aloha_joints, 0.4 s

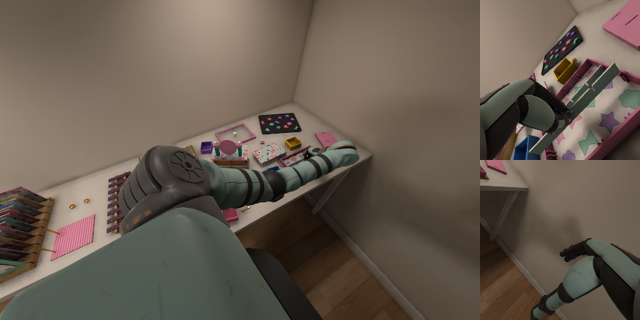R joints 46 65 -40 140 83 -113 110, 398 -200 236, 0 0 -100, 100 0 0, 81, tips 13 -10 103, 18 89 104, 3 90 105. L joints 47 5 -2 53 5 -116 125, 582 290 58, 0 11 -99, -19 -98 -11, 0, tips 13 -34 104, 17 -44 105, 3 -44 105. Torso joints 310. Base. Head 55 47. Camera 71 64 637, 34 56 -75, 82 -57 -5
[0.824, 0.091, -0.029, 0.929, 0.089, -2.033, 2.190, 0.00, 0.013, -0.034, 0.104, 0.017, -0.044, 0.105, 0.003, -0.044, 0.105, 0.800, 1.132, -0.695, 2.436, 1.444, -1.976, 1.913, 1.00, 0.013, -0.010, 0.103, 0.018, 0.089, 0.104, 0.003, 0.090, 0.105, 0.310, 0.000, 0.000, 0.000, 0.960, 0.821]

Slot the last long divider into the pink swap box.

[0.826, 0.096, -0.043, 0.899, 0.084, -1.998, 2.187, 0.00, 0.014, -0.047, 0.099, 0.017, -0.036, 0.102, 0.004, -0.038, 0.103, 0.800, 1.132, -0.695, 2.435, 1.444, -1.976, 1.913, 1.00, 0.013, -0.010, 0.103, 0.018, 0.089, 0.104, 0.003, 0.090, 0.105, 0.310, 0.000, 0.000, -0.001, 0.959, 0.821]
